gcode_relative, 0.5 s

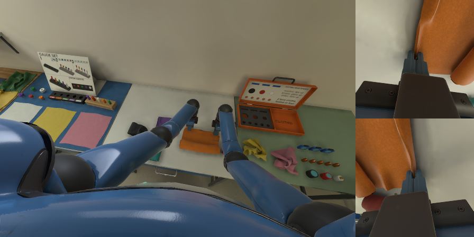R 543 -178 815, -17 0 -99, 99 0 -17, 5. L 549 7 815, -17 0 -99, -99 0 17, 5. Base. Head 10 58. Camera 97 12 1659, 52 9 -85, 17 -98 0

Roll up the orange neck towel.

T1 G91 G1 X-2.3 Y0.4 Z0.1 A0.1 B0.8 C0.0 S0.0
T2 G91 G1 X-1.9 Y0.3 Z0.2 A-0.2 B1.0 C0.1 S0.0
